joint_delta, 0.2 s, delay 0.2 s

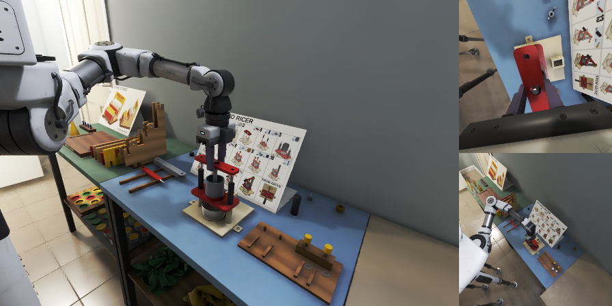R joints -33 106 87 126 -105 -82 -169, 567 -200 185, 0 0 -100, 97 -24 0, 35. Torso joints 643. Base. Camera 66 -458 456, 85 37 -38, 42 -91 6

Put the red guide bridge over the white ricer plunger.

R501496507502507503498490
